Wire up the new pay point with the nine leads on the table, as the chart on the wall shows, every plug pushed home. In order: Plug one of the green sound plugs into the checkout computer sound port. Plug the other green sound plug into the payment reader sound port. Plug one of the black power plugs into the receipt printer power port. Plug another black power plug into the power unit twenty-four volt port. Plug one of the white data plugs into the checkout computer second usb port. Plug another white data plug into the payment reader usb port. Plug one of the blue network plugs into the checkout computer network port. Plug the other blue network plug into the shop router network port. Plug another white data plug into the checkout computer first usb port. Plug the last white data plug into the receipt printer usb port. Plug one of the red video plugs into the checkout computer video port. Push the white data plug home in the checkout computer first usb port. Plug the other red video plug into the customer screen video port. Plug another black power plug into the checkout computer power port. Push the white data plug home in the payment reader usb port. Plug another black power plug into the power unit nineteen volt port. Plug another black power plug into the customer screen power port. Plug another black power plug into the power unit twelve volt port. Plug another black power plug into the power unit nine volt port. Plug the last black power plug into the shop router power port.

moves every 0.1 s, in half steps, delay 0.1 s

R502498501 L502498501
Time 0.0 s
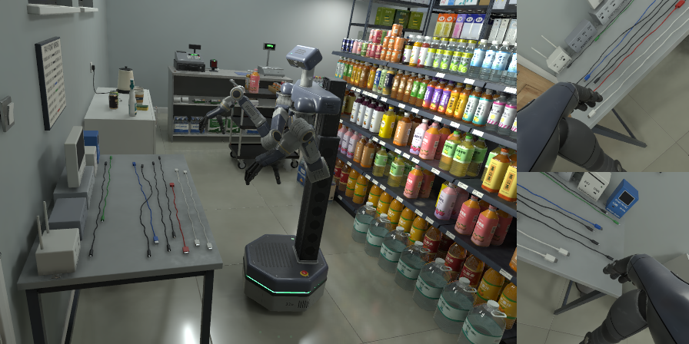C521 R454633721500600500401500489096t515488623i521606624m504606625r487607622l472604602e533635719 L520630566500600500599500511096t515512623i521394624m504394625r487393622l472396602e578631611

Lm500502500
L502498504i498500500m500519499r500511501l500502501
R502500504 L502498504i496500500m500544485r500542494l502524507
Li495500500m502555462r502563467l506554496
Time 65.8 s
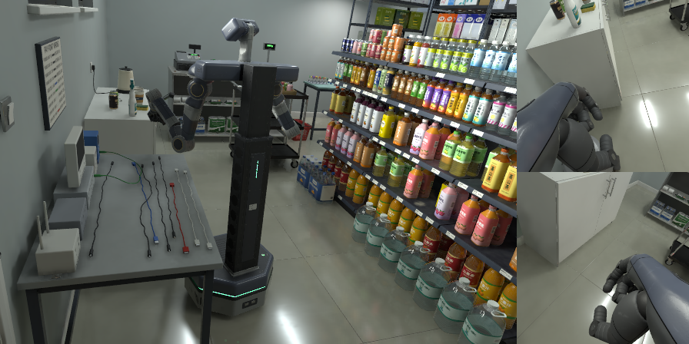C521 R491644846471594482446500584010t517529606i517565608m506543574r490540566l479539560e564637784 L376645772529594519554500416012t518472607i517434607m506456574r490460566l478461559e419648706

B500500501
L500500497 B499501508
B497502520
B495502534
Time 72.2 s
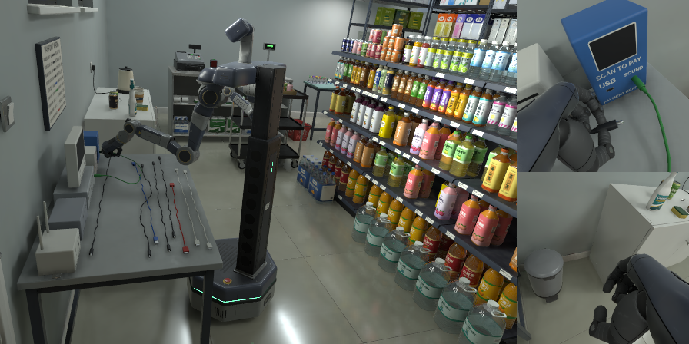C521 R430644817484594470411500546010t517529606i517565608m506543574r490540566l479539560e524637799 L330673695491593535597500524000t518465606i520444608m507456563r490459557l478458551e433647664

L506496495500492500500
L513490485500478500500
L519486477501468498500
L522484476500464497500
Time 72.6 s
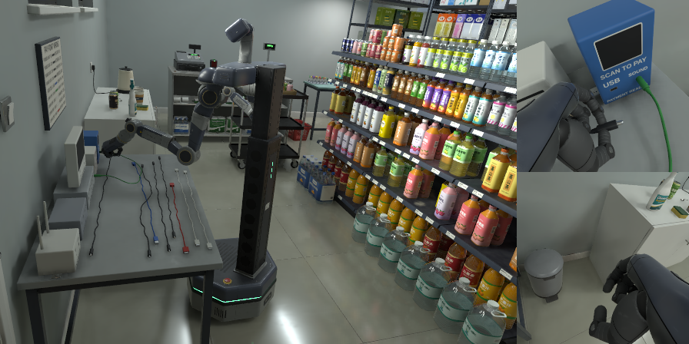C521 R430644817484594470411500546010t517529606i517565608m506543574r490540566l479539560e524637799 L331672693488593534594500535000t518465606i520444608m507455563r490458556l478458551e436648665

L522484476498464499500
L519486477498464499500t502490494i500509494r500499500
L519486477500466497500t502491495i500509495r500499499
L519486477500466497500t502492496i501507496
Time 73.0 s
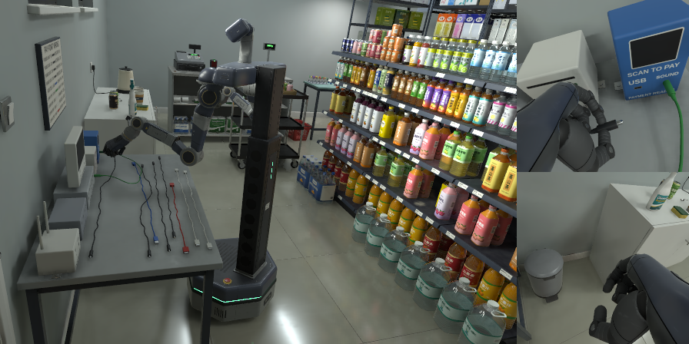C521 R430644817484594470411500546010t517529606i517565608m506543574r490540566l479539560e524637799 L335668688480594529581499559000t518465606i519445607m507455563r490458556l478458551e438649666

L520488475500464497500t501492496e497498498
L519492474500464497500t501490495i502509495e495498496
L517494473498466499500t500492496i500507496
L517498473498466499500t501492496
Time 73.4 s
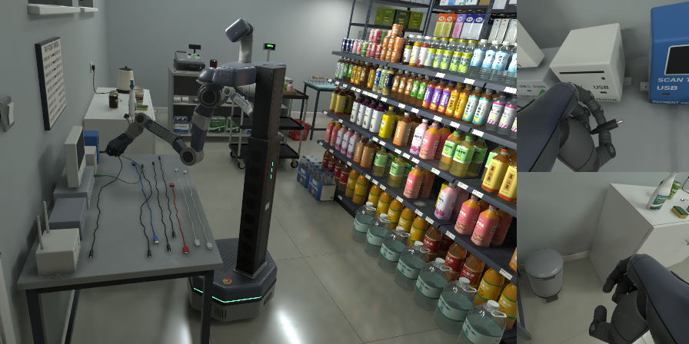C521 R430644817484594470411500546010t517529606i517565608m506543574r490540566l479539560e524637799 L339666682475594523562498578000t519465606i520444607m507455563r490457556l478458551e437649666

L517500473500466497500
L517502473500466497500
L517502473500464497500
L519502474500464497500
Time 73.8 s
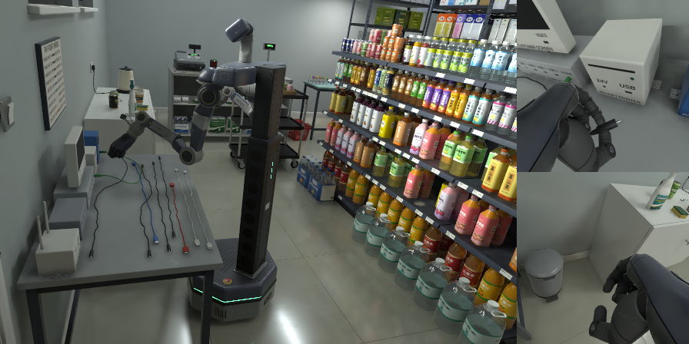C521 R430644817484594470411500546010t517529606i517565608m506543574r490540566l479539560e524637799 L343667676471594515540498592000t519465606i519444607m507455563r490457556l478458551e436648667

L520504472500466497500
L519504474498466499500
L518504476498464499500
L518506476500464497500
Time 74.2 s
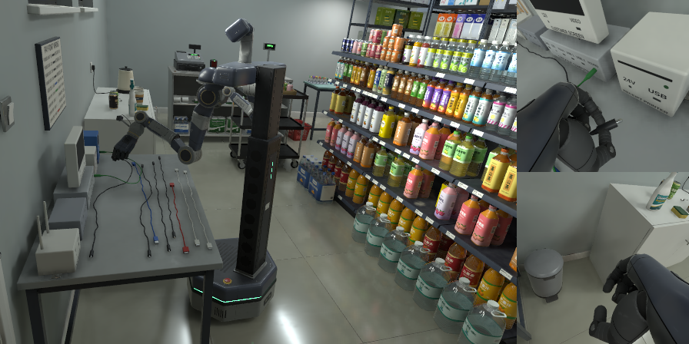C521 R430644817484594470411500546010t517529606i517565608m506543574r490540566l479539560e524637799 L346667671469595506514498599000t519465606i519444607m507455563r490457556l478458551e434648668

L512508479500466497500
L505512486500466497500
L497514490500464497500
L494516495500464497500
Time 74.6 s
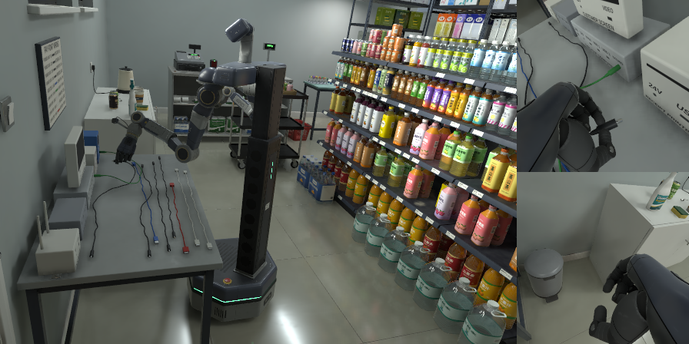C521 R430644817484594470411500546010t517529606i517565608m506543574r490540566l479539560e524637799 L348670666470595498487498599000t519465606i519444607m507455563r490457556l478458551e428646670

L492518497500466497500
L491520499501466498500
L494514498500474500500
L498506499500488500500
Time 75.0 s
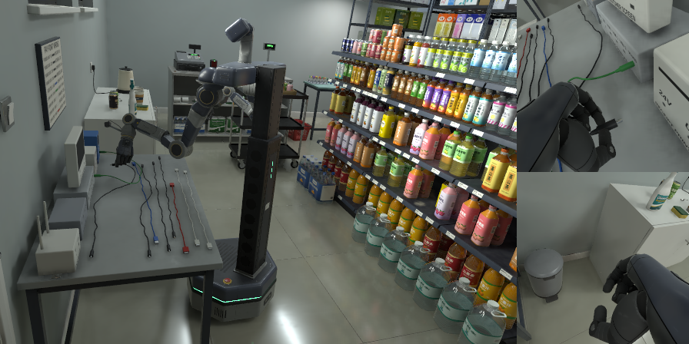C521 R430644817484594470411500546010t517529606i517565608m506543574r490540566l479539560e524637799 L346674666473596490462499592000t519465606i519444607m507455563r490457556l478458551e421643673

L501500498
hold
hold
hold
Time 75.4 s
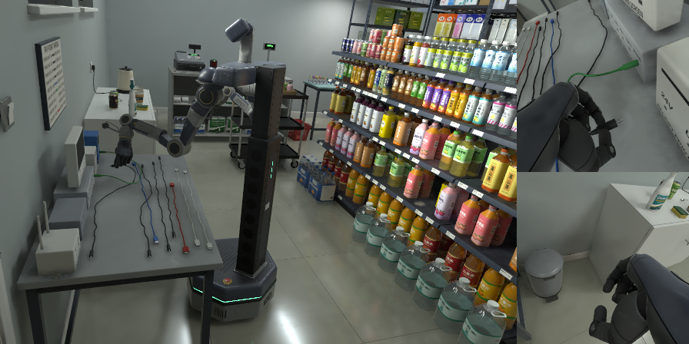C521 R430644817484594470411500546010t517529606i517565608m506543574r490540566l479539560e524637799 L346674666473596489459499591000t519465606i519444607m507455563r490457556l478458551e421642673

L478504489499508504500
L458508480500516507500
L456508478500516507500t501491495i502508496
L461506482498512506500t501489494i502510495
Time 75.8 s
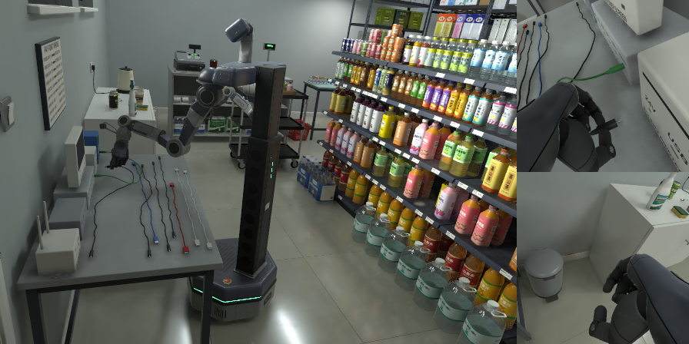C521 R430644817484594470411500546010t517529606i517565608m506543574r490540566l479539560e524637799 L339676663469595492467498594000t519465606i519444607m507455563r490457556l478458551e419642672

L468502487499508504500t501487493i502512493
L475500490t500491495i501508495m500499499
Lt500492496i500507496
L498498496
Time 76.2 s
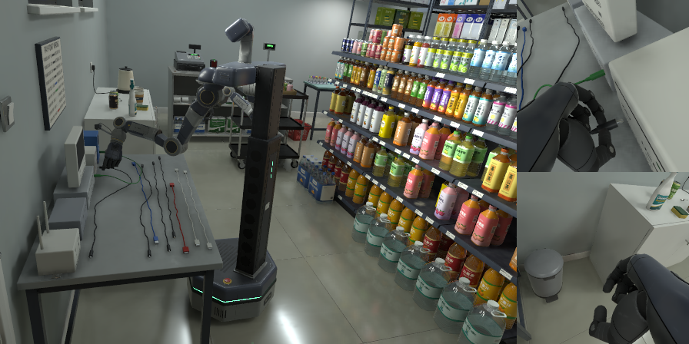C521 R430644817484594470411500546010t517529606i517565608m506543574r490540566l479539560e524637799 L333676661467594492470497595001t519465606i519444607m507454562r490457556l478458551e417640671

Li501507496
Lt501492496
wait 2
L500498500
L497498500
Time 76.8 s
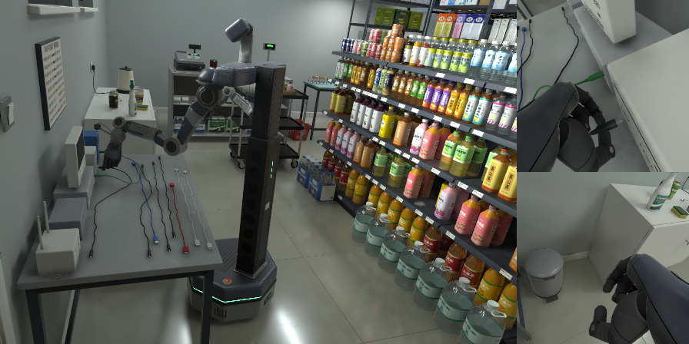C521 R430644817484594470411500546010t517529606i517565608m506543574r490540566l479539560e524637799 L333676661467594492470497595001t519465606i519444608m507454562r490457556l478458551e416640671

L496498499
L495498496
L495498496
L495498496
